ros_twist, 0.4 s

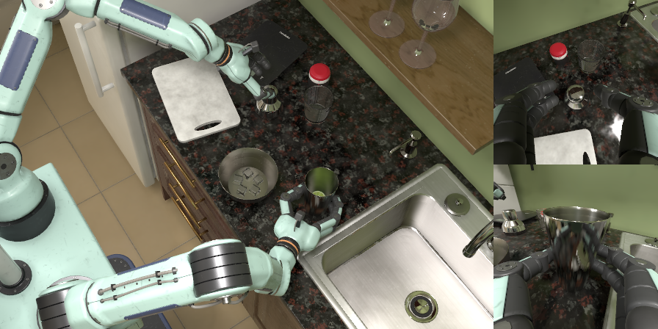R 717 -236 68, 85 46 -26, 47 -88 0, 66, tips 0 -48 176, 15 42 178, -15 39 178. L 777 104 148, 60 -20 -77, -32 -95 -1, 66, tips 0 45 176, 15 -43 178, -15 -43 178. Camera 150 -746 1533, 28 41 -87, 84 -54 1

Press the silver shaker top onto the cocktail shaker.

right_twist: {linear: {x: 0.000, y: 0.000, z: 0.000}, angular: {x: 0.00, y: 0.00, z: 0.00}}
right_gripper: {position: 0.051}
right_thumb: {thumb_x: 0.000, thumb_y: 0.000, thumb_z: 0.000}
right_index: {index_x: 0.000, index_y: 0.000, index_z: 0.000}
right_middle: {middle_x: 0.000, middle_y: 0.000, middle_z: 0.000}
left_twist: {linear: {x: 0.019, y: -0.005, z: -0.068}, angular: {x: 0.00, y: 0.00, z: -0.02}}
left_gripper: {position: 0.066}
left_thumb: {thumb_x: 0.000, thumb_y: 0.000, thumb_z: 0.000}
left_index: {index_x: 0.000, index_y: 0.000, index_z: 0.000}
left_middle: {middle_x: 0.000, middle_y: 0.000, middle_z: 0.000}
